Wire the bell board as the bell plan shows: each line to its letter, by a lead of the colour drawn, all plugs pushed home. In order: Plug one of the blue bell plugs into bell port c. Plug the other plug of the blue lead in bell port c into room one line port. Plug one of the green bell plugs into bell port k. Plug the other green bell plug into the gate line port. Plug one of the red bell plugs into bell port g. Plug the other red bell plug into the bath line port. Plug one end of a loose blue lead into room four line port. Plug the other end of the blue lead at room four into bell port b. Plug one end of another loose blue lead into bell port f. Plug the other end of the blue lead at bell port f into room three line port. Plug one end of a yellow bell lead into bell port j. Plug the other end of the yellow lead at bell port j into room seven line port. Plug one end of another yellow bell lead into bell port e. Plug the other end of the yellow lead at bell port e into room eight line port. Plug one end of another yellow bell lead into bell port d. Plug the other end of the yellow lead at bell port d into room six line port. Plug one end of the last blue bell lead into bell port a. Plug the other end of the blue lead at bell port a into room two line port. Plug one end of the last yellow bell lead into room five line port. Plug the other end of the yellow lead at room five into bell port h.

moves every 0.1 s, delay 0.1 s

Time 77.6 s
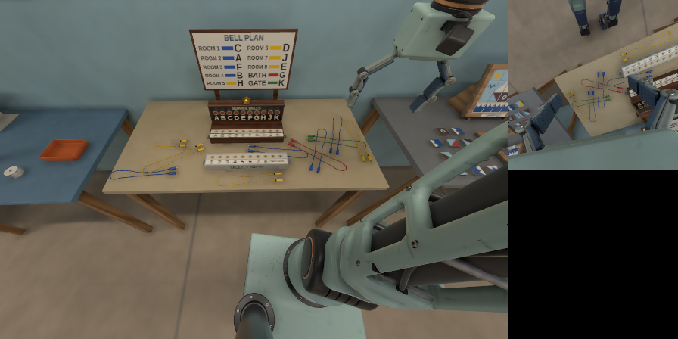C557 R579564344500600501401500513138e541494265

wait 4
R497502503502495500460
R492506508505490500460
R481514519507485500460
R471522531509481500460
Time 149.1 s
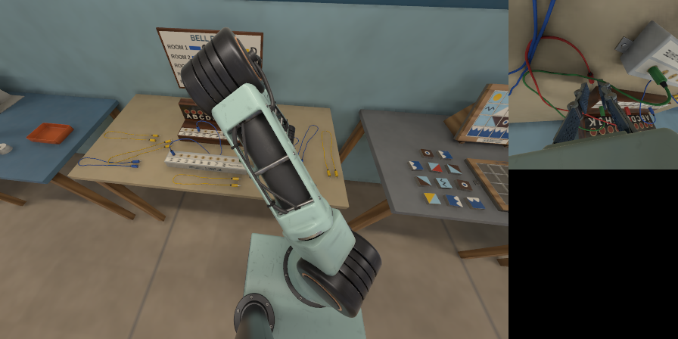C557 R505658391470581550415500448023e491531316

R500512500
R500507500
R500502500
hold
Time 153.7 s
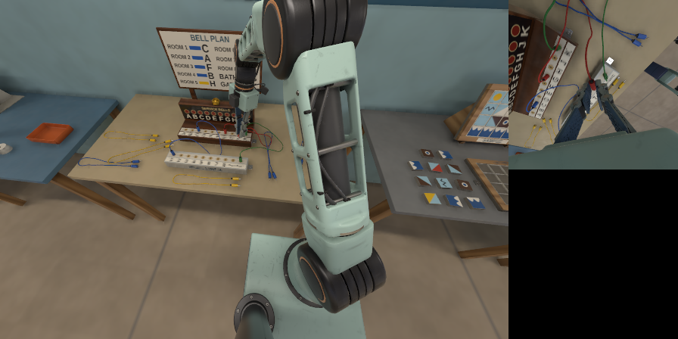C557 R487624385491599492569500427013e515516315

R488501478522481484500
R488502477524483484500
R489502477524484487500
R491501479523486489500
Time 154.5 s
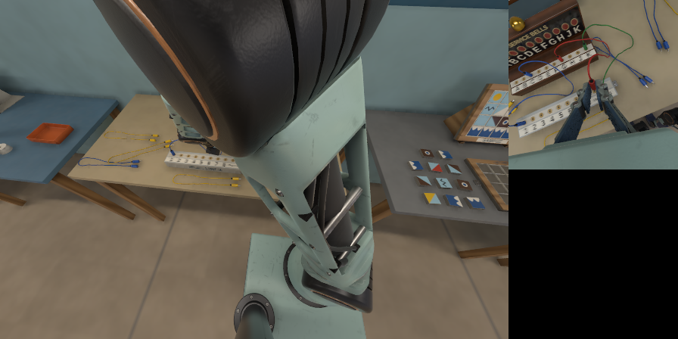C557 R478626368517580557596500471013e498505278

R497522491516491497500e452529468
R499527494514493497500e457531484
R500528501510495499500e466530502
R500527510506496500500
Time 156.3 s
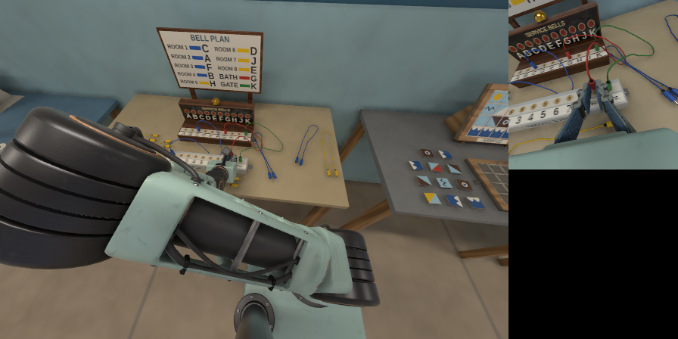C556 R476646368510556582599500488013e469528271

R500503502
R500504502
R500504502
R500504500
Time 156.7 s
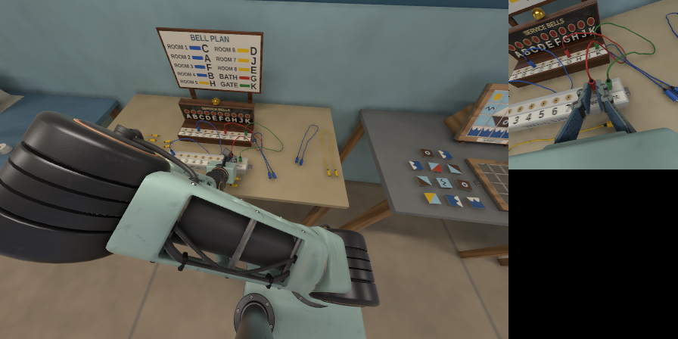C557 R476647369510556582599500488013e468529272

R500504499
hold
hold
hold
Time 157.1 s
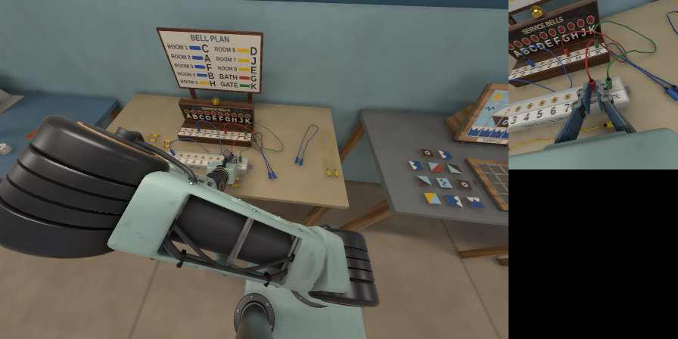C557 R476649369510556582599501488013e467531273

R500504499e496505498
R500507499
R500510498
R500511499
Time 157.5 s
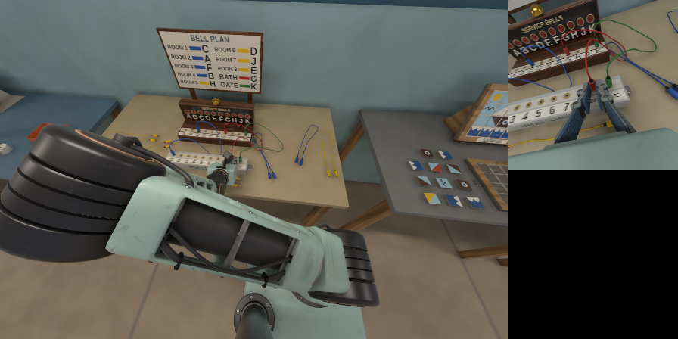C556 R476650369510555583599501488013e466532273

R500510499
hold
R500505499
R500500499
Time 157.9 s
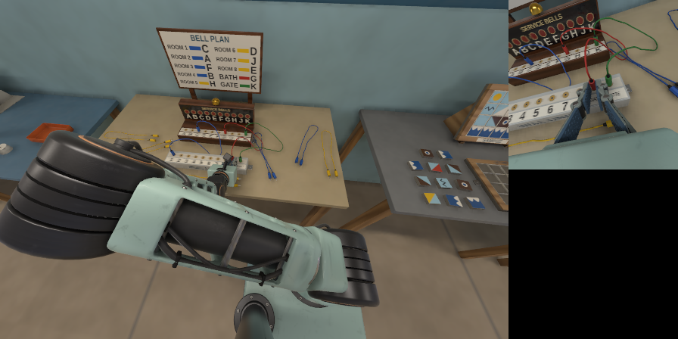C557 R476652369510555583599501488013e464534273

hold
hold
R501500499500500500510
R500500499500500500509
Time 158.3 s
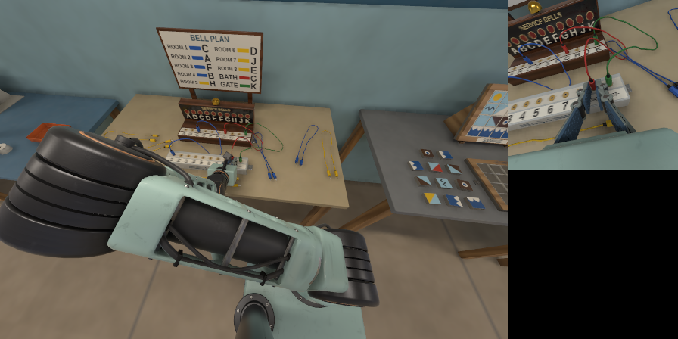C557 R476652369510556582599500488013e465533273

R500500499
hold
Re503497505
Re508493515
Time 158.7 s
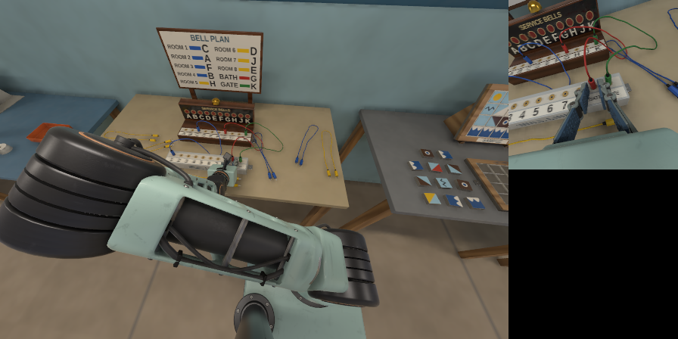C557 R476652368510556582599500488022e465533273

Re513490523
Re515490526
Re515491526
Re515492525
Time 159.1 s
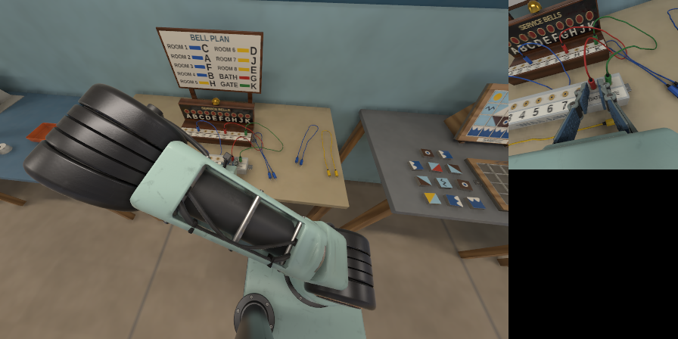C557 R476651368510556583599500488022e469530281

R499498498e515492521
R498493490e512489505
R498486481e510484489
R497477473499499500500e515476479
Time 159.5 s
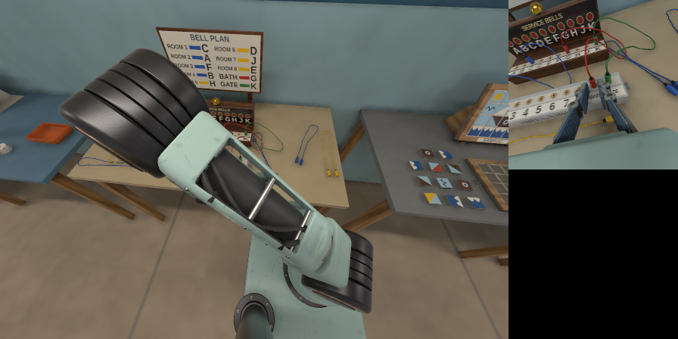C557 R476649365510556582599500488022e475526289

R497469470496499500500e527466473
R501462472490499501500e545455465
R505459475485499501500e563452468
R504473483488499501500e553468489
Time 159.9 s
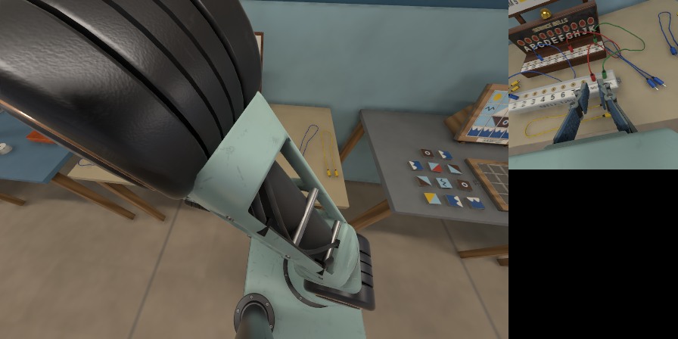C556 R476635353508564577599500490022e488511277

R502489494e529487507
Re511497514
R499501501e508499515
Re508500515
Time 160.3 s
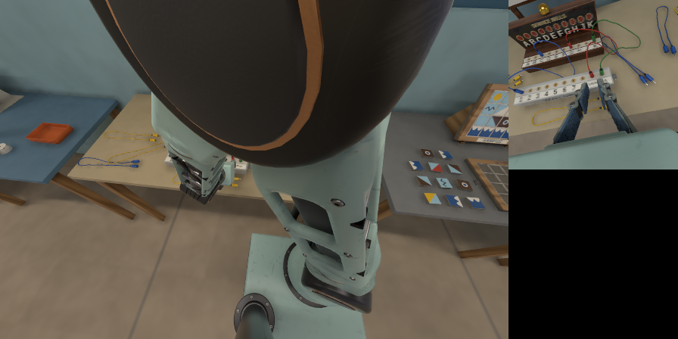C557 R476630350507570571600500490022e504503277

R500500501499500500500e509499515
R499500501e509499515
Re509501515
Re509501515
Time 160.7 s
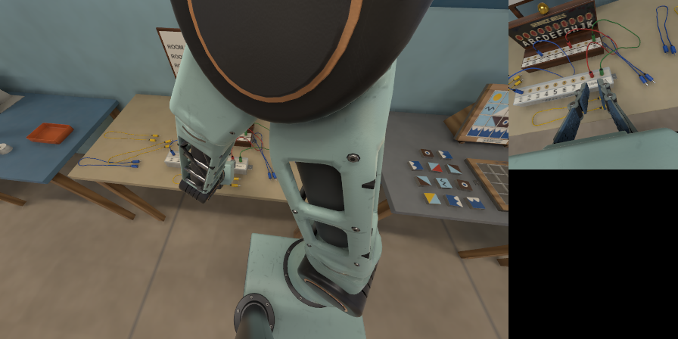C557 R476630350507570571600500490022e507503283

R500500500e509501515
Re509502515
Re509503516
Re510503517
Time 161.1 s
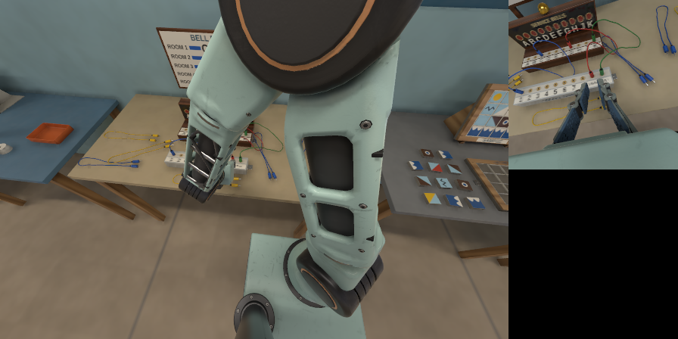C557 R476630350507570571600500490022e511503290

Re511504519
R500500500e511505519
Re511506520
R501499499499500501503e515505519
